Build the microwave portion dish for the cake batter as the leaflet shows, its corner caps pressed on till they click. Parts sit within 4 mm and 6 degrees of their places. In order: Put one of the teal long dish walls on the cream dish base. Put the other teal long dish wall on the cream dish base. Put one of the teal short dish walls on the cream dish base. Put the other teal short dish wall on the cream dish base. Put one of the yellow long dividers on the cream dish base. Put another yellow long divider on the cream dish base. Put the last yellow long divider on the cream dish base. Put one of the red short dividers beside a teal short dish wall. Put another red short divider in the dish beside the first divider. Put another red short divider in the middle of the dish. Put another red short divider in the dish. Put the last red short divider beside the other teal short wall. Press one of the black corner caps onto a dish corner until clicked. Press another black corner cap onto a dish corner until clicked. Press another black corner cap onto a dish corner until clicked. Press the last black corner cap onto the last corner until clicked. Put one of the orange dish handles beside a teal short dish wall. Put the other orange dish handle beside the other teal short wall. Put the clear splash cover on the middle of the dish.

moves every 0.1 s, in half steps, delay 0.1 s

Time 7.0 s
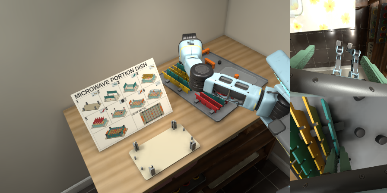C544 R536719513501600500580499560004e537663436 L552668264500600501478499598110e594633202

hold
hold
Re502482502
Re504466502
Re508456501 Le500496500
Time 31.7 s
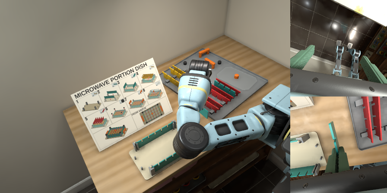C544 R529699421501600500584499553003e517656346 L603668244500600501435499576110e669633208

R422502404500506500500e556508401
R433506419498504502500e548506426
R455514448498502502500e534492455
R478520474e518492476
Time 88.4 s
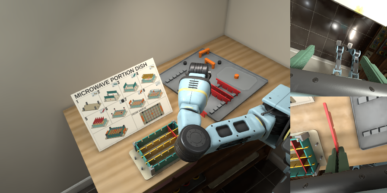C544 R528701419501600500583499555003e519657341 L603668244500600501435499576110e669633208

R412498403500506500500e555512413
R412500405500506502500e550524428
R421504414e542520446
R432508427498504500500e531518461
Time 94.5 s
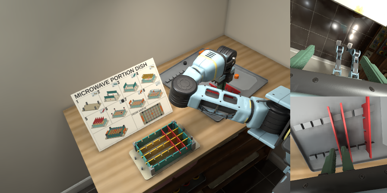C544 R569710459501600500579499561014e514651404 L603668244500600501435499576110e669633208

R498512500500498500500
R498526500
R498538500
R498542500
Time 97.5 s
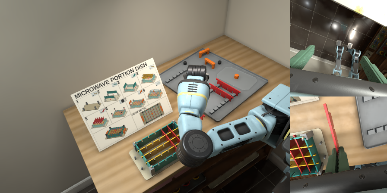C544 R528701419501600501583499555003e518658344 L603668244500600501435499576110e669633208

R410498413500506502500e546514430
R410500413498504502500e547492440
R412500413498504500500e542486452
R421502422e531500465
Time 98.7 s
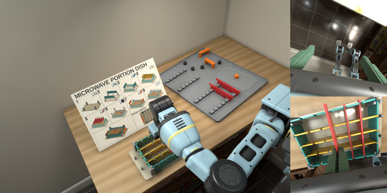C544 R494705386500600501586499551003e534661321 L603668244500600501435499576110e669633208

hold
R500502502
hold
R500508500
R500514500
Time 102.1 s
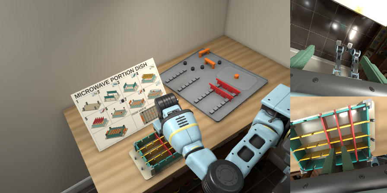C544 R503706395500600501586500551014e531661324 L603668244500600501435499576110e669633208

R592500589500494498500
R594502590
R594500592502496500500
R592500591502494500500
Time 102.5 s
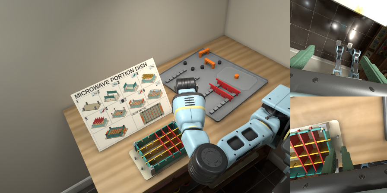C544 R521706412500600500585500553014e524658333 L603668244499600501435499576110e669633208

R594502590500494498500
R594502592500494498500
R594500592
R594500592502496498500
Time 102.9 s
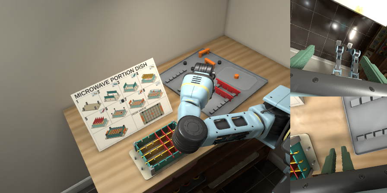C544 R543706434500600500582500557014e513650363 L603668244499600501435499576110e669633208

R594500592502494498500
R594500592502494498500
R592502591502496498500
R583506581
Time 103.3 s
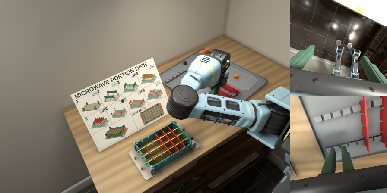C544 R564706454501600500580499560014e513647395 L603668244499600501435499576110e669633208

R568512567502498500500
R544520542
R520524518
R504514506
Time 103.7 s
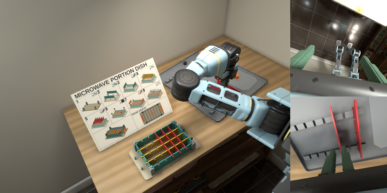C544 R574709463501600500579499561014e517648410 L603668244499600501435499576110e669633208

hold
hold
hold
R500514500498500500500
R500528500
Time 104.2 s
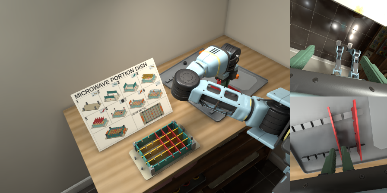C544 R574710463501600501579499561014e518649411 L603668244500600501435499576110e669633208

R500538500
R500540500
R500534500
R500524500
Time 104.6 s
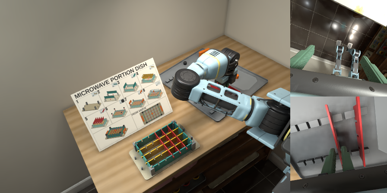C544 R574717464501600500579500561014e518649412 L603668244500600501435499576110e669633208

R500514500
R500506500
hold
hold
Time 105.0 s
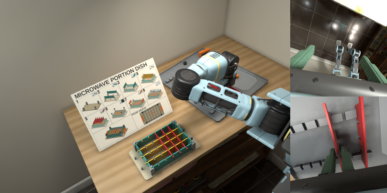C544 R574721464501600500579499561014e518650413 L603668244500600501435499576110e669633208

R500500500500500500486
hold
hold
hold
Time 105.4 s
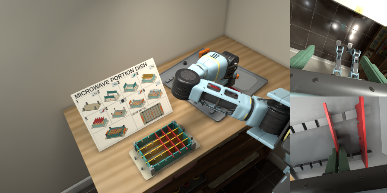C544 R574721464501600500579499561004e518650413 L603668244500600501435499576110e669633208

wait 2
R500488500
R500470500
R498442498
R491422493
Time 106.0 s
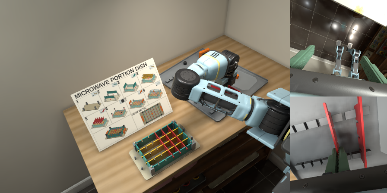C544 R574718464501600500579499561003e518649412 L603668244500600501435499576110e669633208

R465424467
R435442439500502500500
R415466421
R408486413498504500500
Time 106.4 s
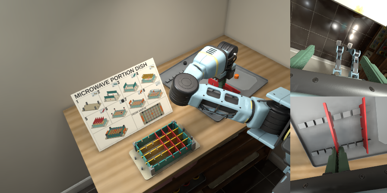C544 R567703457501600501580499560003e514647399 L603668244500600501435499576110e669633208

R408498413498504500500
R408500413498504500500
R406500414498504502500
R406500414500504502500
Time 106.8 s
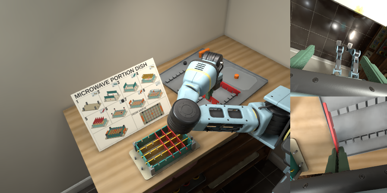C544 R547701438502600500581499558003e512650369 L603668244500600501435499576110e669633208

R406500414500506502500
R406500414
R406500414498504500500
R406500414498504500500e549492420
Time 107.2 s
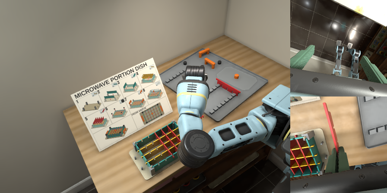C544 R524701417501600501584499555003e521659338 L603668244500600501435499576110e669633208

R406498414498504502500e550484430
R406496414500504502500e543500442
R407500416500504502500e533516457
R409502415498504502500e525516468
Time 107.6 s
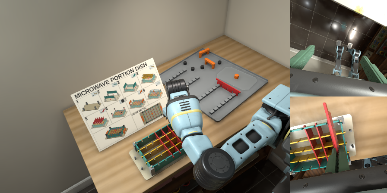C544 R507701400502600500585498552003e528658327 L603668244500600501435499576110e669633208

R417504423498504500500e518510478
R430508436
R457518462
R479524484
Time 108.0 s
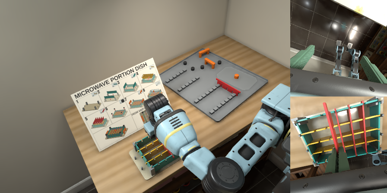C544 R489702383502600500586498550003e533660322 L603668244499600501435499576110e669633208

R492514497
hold
R500500502
hold
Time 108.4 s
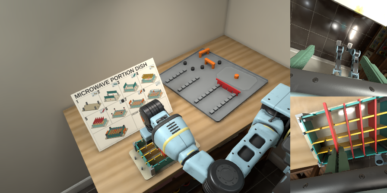C544 R486705381501600500586499550003e533662322 L603668244500600501435499576110e669633208

hold
R500500502500500502500
R500502502
R500508500
R500516500
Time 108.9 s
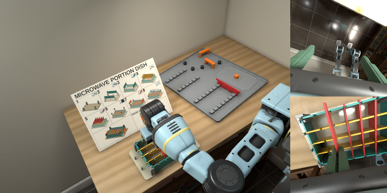C544 R486706381500600500586500550003e533663322 L603668244500600501435499576110e669633208

R500520500
R500520500
R500524500
R500530500
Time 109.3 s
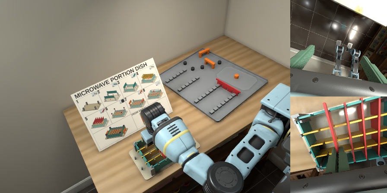C544 R486710381500600500587500550003e533665321 L603668244500600501435499576110e669633208

R500534500
R500532500
R500530500
R500528500
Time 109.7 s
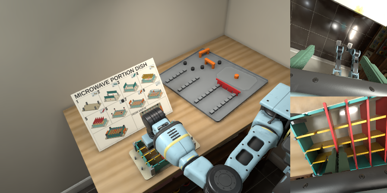C544 R486717381501600500586500550003e533669321 L603668244500600501435499576110e669633208

R500520500
R500512500
hold
R500504500
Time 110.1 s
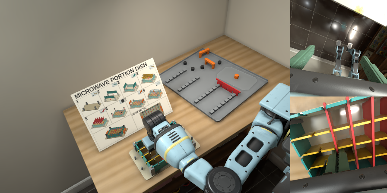C544 R486720381500600500587500550003e533671321 L603668244499600501435499576110e669633208

hold
hold
R500500500
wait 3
R500500500500500500511
hold
hold
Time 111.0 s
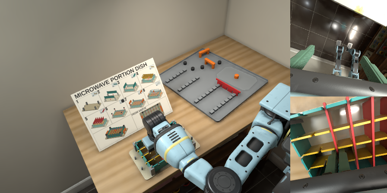C544 R486720381500600500587500550014e533671321 L603668244500600501435499576110e669633208

hold
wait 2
R500486500
R500468502
R507440507
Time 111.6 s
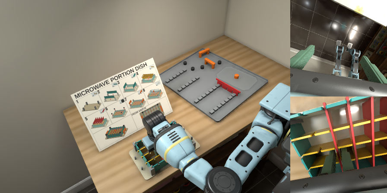C544 R486719381501600500587500550014e533671321 L603668244500600501435499576110e669633208

R522424520
R554444550
R583476577500498500500e484476519
R596496588500496500500
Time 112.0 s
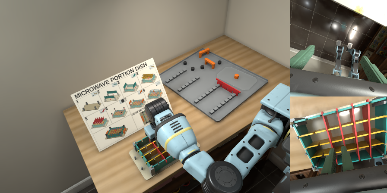C544 R492706387500600500586500550014e532664323 L603668244500600501435499576110e669633208

R598500592500496498500
R600502594502496498500
R602502594502496498500
R602500592502496498500
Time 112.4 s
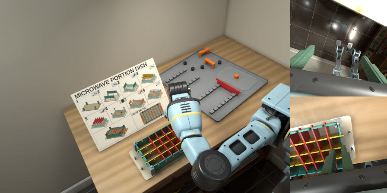C544 R513706407500600500585500553014e525661331 L603668244500600501435499576110e669633208

R600500594502494500500
R602502596e456466616 Le502500500
R600502594500496498500
R600502594500496498500
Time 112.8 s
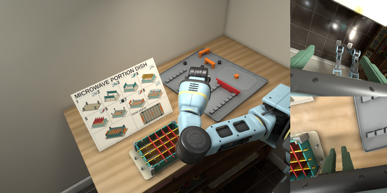C544 R535706426500600500583500556014e515655352 L603668244499600501435499576110e669633208

R602500594502494498500
R604500594
R602500594502496498500
R602502596502496498500
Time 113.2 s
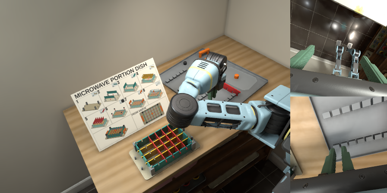C544 R557705446500600500581500558014e511649384 L603668244499600501435499576110e669633208

R600502594502496498500
R591504585
R578510572502498500500
R550518546
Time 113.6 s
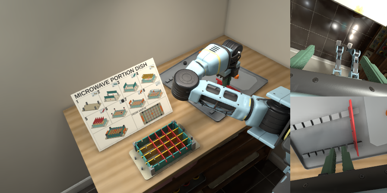C544 R580706467501600500580499561014e521652421 L603668244499600501435499576110e669633208

R522524524
R505516508
R500506502
hold
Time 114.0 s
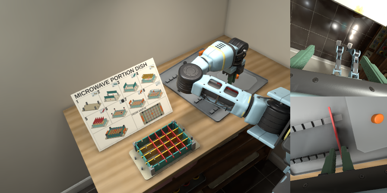C544 R585710472501600501579499561014e523653425 L603668244500600501435499576110e669633208

hold
R500512502
R500526502498500500500
R502538500
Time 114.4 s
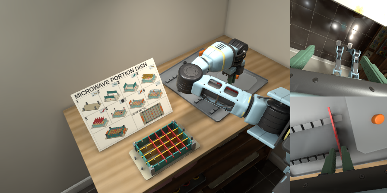C544 R585712472501600501579499561014e523653425 L603668244500600501435499576110e669633208

R502542500
R500536500
R500524500
R500514500
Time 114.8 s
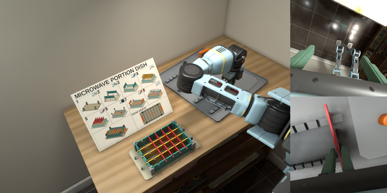C544 R585720472501600500579500561014e524654426 L603668244500600501435499576110e669633208

hold
R500502500
R500500500500500502486
hold
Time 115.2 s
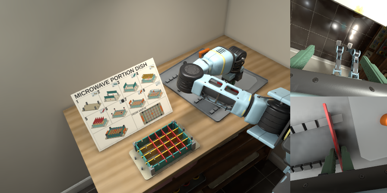C544 R585721472501600500579500561013e524654426 L603668244500600501435499576110e669633208

R500500500500500500500
hold
hold
hold
R500486500
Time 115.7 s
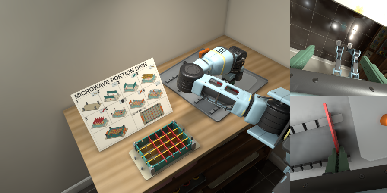C544 R585721472500600500579500561003e524654426 L603668244500600501435499576110e669633208

R498466500
R496436498
R489416489
R459426461
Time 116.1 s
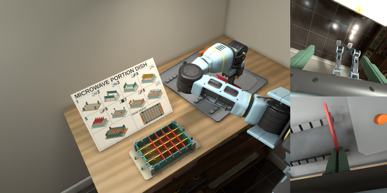C544 R584711472500600500579500561003e524654425 L603668244500600501435499576110e669633208

R424448434500502500500
R407472418
R402490412500504500500
R400498410
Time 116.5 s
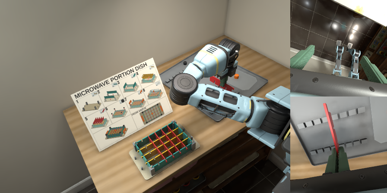C544 R568701457501600501580499560003e515650406 L603668244500600501435499576110e669633208

R400500410498504500500
R400500410498504502500
R400500412498504502500
R400500412498504500500
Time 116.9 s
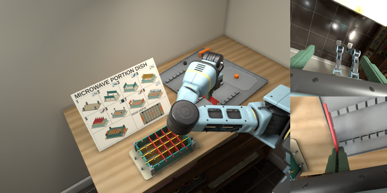C544 R546701438501600501582499558003e511652374 L603668244500600501435499576110e669633208

R400500410498504500500
R398500410498504502500e542510380
R400500412500504502500e550498397
R400498412500504502500
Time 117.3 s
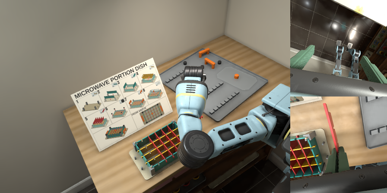C544 R522701416501600501584499555003e520657340 L603668244500600501435499576110e669632208

R400498410498504500500
R398500410498504500500e541494444
R398500412500504502500e540484452
R400496414500504502500e531494463
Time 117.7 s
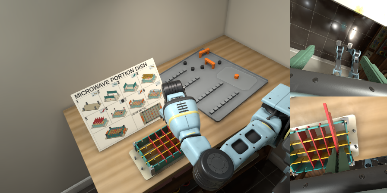C544 R503702399502600500585498552003e527658329 L603668244500600501435499576110e669633208

R402498414e518506478
R409504421498502502500e511506487
R422508434
R450516458
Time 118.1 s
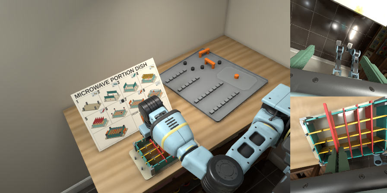C544 R484702381502600500586498551003e532658323 L603668244500600501435499576110e669633208

R476522482
R492516497
hold
R498500502
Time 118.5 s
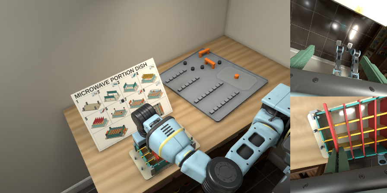C544 R479705377501600500586499551003e532661323 L603668244500600501435499576110e669633208

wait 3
R500500500
R500502500
R500508500
R500514500
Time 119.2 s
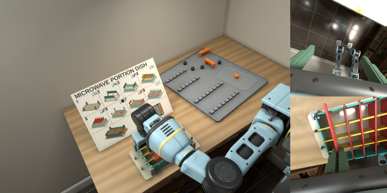C544 R479706377501600500586499551003e532661323 L603668244500600501435499576110e669633208

R500518500
R500522500
R500526500
R500530500
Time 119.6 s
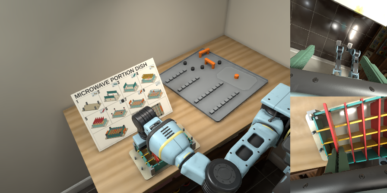C544 R479710377501600500586499551003e532663323 L603668244500600501435499576110e669633208

R500532500
R500534500
R500532500
R500528500
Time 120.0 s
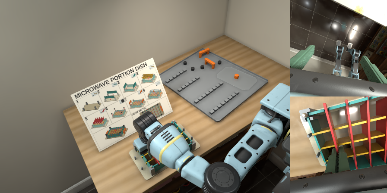C544 R479717377501600500586499550003e532667322 L603668244500600501435499576110e669633208

R500520500
R498510500
R500504500
hold
hold
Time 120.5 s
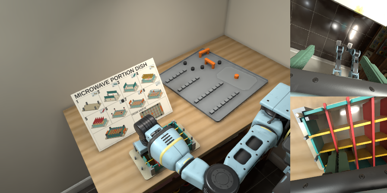C544 R479721377501600500586500550003e532670322 L603668244499600501435499576110e669633208

R500500500
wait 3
R500500500500500500511
hold
hold
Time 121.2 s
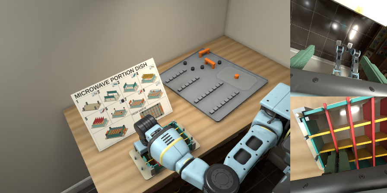C544 R479721377501600500586499550012e532670322 L603668244500600501435499576110e669633208

hold
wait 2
R500488500
R500470500
R502442504
